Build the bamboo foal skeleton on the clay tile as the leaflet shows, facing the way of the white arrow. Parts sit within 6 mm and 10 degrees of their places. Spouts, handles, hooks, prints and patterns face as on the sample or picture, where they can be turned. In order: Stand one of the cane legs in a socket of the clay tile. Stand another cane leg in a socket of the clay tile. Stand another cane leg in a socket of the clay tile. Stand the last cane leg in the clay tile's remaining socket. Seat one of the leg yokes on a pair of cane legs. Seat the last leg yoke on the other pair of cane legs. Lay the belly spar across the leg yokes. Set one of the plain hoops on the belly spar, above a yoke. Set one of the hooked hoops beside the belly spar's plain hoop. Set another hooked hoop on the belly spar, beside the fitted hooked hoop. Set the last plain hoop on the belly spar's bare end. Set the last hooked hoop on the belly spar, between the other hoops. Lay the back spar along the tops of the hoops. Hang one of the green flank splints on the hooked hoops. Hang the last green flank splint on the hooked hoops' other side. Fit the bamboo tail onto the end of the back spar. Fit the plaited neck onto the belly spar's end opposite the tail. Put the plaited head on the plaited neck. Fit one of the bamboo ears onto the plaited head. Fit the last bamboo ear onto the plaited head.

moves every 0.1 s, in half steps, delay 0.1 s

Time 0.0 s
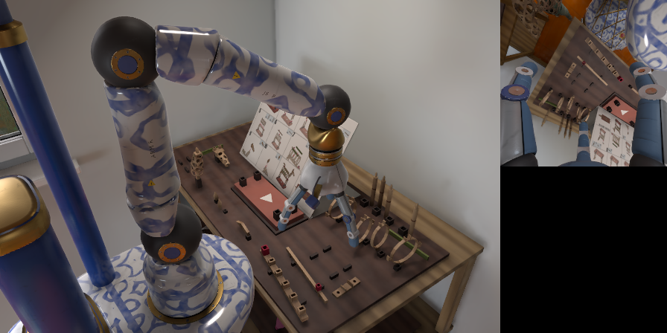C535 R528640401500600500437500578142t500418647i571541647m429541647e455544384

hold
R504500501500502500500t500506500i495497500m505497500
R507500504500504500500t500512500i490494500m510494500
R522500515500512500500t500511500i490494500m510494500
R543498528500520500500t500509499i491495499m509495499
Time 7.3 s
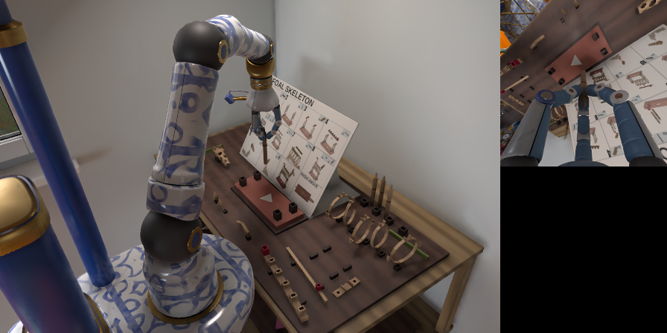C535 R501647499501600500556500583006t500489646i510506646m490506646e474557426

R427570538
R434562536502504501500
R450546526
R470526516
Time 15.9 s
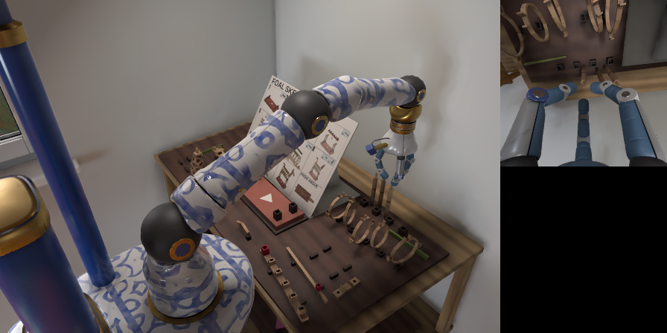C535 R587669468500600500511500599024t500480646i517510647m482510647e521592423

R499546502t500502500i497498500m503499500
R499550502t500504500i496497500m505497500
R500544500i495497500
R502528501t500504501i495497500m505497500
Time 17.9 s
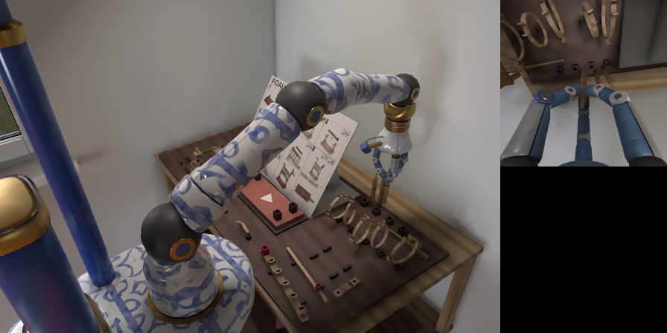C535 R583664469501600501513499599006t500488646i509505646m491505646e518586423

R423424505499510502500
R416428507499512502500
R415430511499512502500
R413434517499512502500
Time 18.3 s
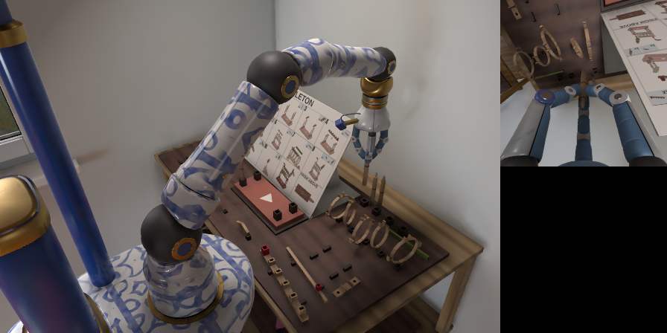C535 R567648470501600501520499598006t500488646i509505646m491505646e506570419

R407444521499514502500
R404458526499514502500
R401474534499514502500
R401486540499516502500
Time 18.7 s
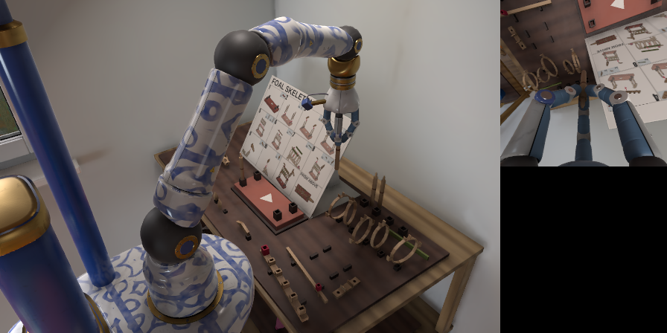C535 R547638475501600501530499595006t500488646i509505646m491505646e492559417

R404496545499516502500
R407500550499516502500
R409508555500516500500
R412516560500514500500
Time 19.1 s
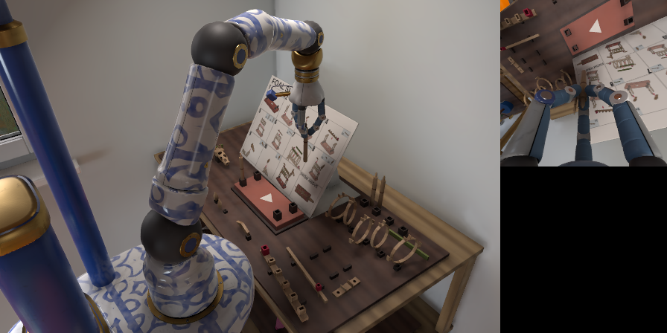C535 R527637485501600500541500591006t500488646i509505646m491505646e483556418

R420530561502514501500
R428546563501514503500
R434558563499512502500
R438566564500512500500
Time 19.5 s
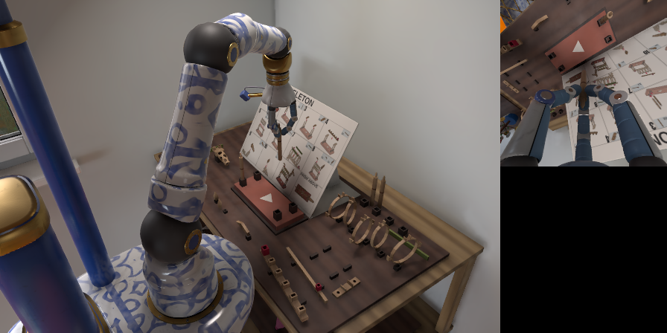C535 R510644498500600500550500587006t500488646i509505646m491505646e479558424

R442568564503512499500
R447566561502510501500
R457560558502508501500
R466554548500506500500
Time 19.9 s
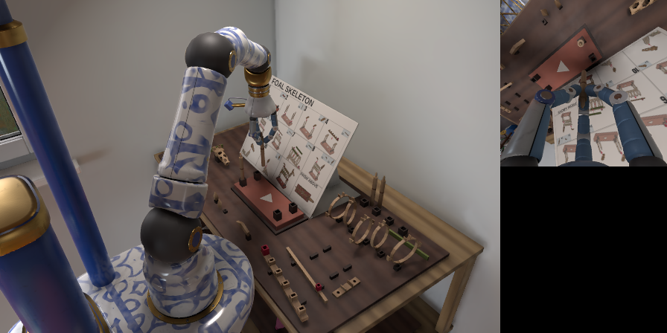C535 R498659511500600500557500582006t500488646i509505646m491505646e477565436

R478534531502504501500
R489516515502502501500
R497504503
hold
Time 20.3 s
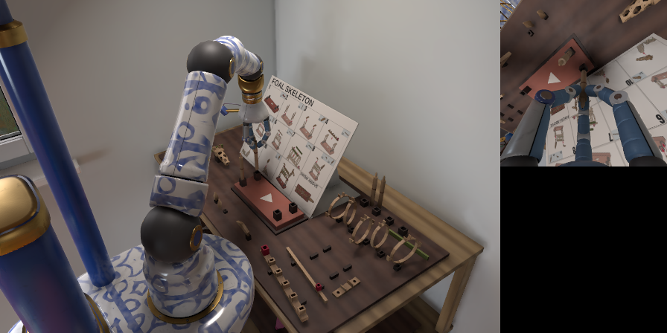C535 R494665517500600500559500581006t500488646i509505646m491505646e476571443

R500500500
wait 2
R500500500
R500502500
R500506500
R502508501498502499500
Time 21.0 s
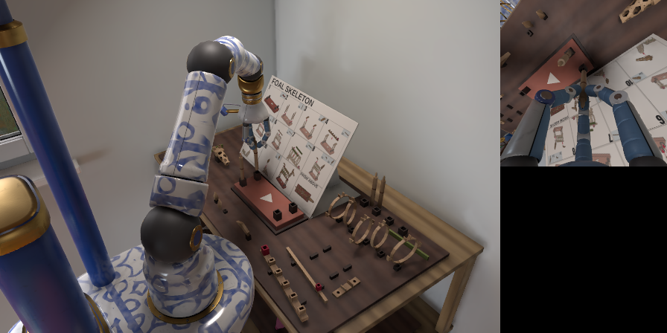C535 R494666517500600500559500581006t500488646i509505646m491505646e476571443

R502510501
R500510500498500499500
R498510499i485490490m515490490
R500510500
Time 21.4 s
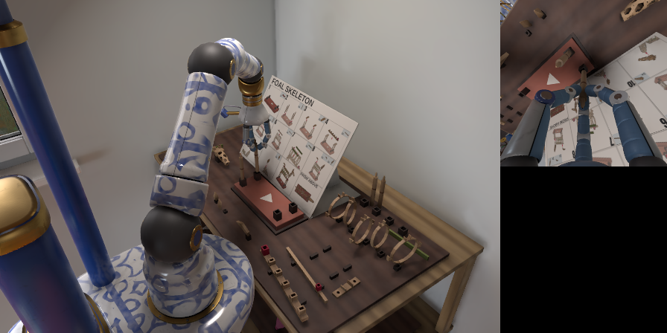C535 R494668517500600499560501580006t500488646i509505646m491505646e476572444

R500512500
R500510500
R500510500
R500510500
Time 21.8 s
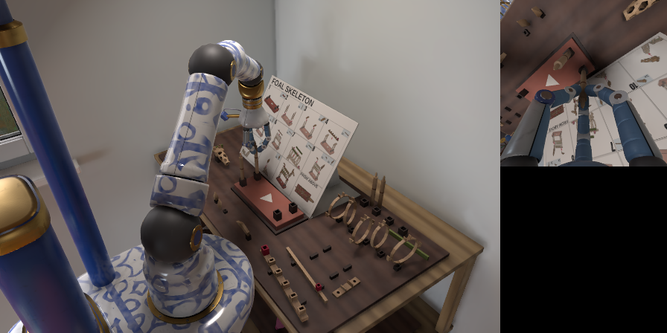C535 R494670517500600499560501580006t500488646i509505646m491505646e476573445

R500512500
R500510500
R500510500
R500510500
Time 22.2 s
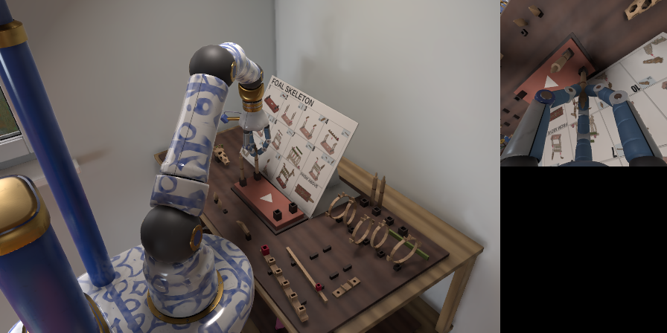C535 R494672517500600499560501580006t500488646i509505646m491505646e476574446

R500510500
R501508498
R501506498
R500504500
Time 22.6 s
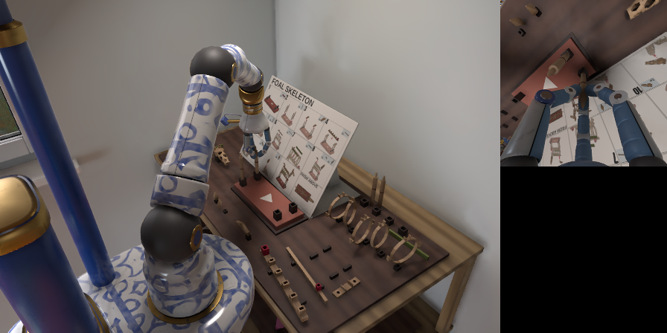C535 R494674517500600499560501580006t500488646i509505646m491505646e476575446

hold
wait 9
Rt500507497i491495495m509495495
R500498500t500501500i499499500m501499500
Rt500499500i501500500m499500500
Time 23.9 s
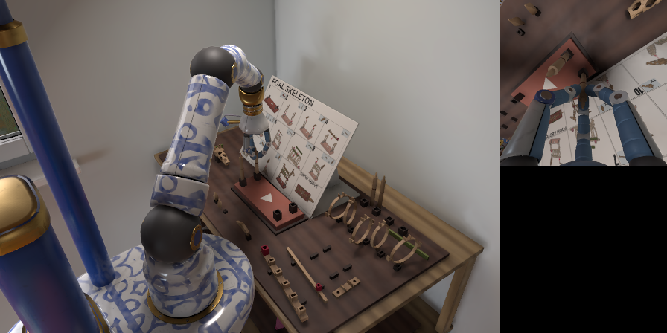C535 R494675517500600499560501580007t500487647i509505646m491505646e476575447

Rt500499500i501501500m499501500
Rt500498499i502501499m498501499
Rt500498499
Rt500497500i503501500m497501500
Rt500499500i503502500m497502500
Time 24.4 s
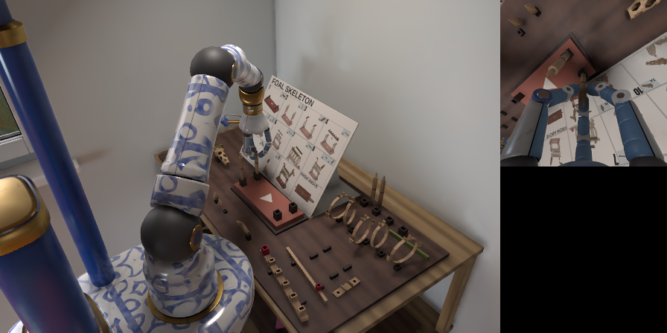C535 R494675517500600499560501580013t500484646i512507646m488507646e476575447

Rt500499500
R500498500
R500496500
R500490500
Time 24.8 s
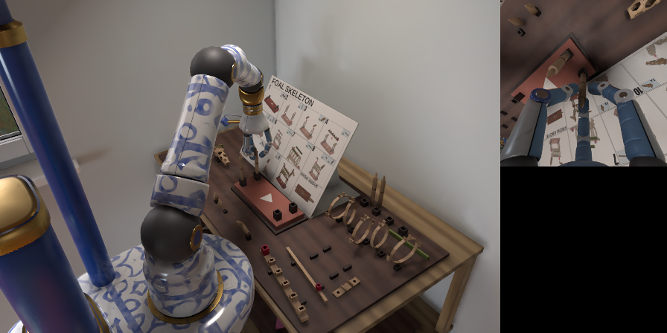C535 R494675517501600499560501580017t500483646i514508646m486508646e476575447

R501472498
R499450496
R503428490500502500500
R509412480500506500500
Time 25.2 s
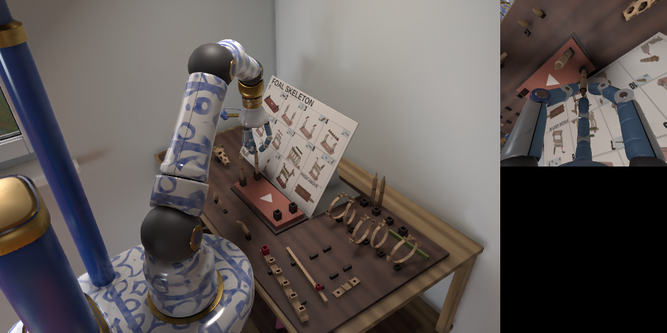C535 R494667517501600499560500580018t500483646i515508646m486509646e476573445

R519410460500510500500
R528412444500512500500t500497500i503502500m497501500
R537420434501514498500
R543424430501516498500
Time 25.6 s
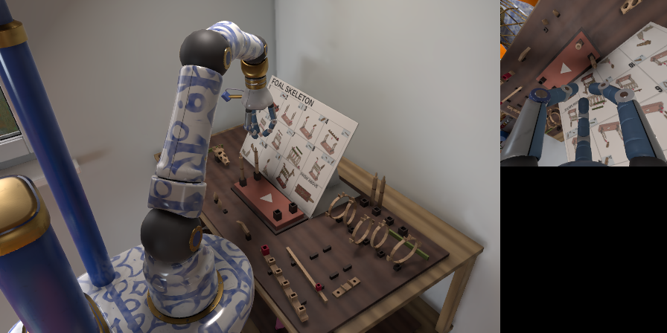C535 R497651510501600500564500577019t500482646i515509646m485509646e475563435

R548430427500518500500
R553432426500518500500
R558434428500518500500
R563438432499518497500
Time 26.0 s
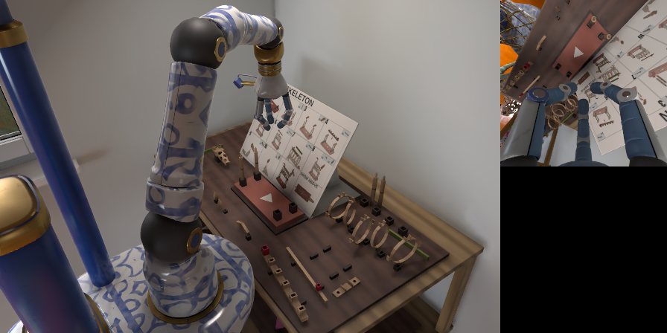C535 R507635495502600501573498568024t500480646i517510646m483510646e474554421

R572450437501520498500
R582464440501522498500
R592482447500522500500
R598494455501524498500
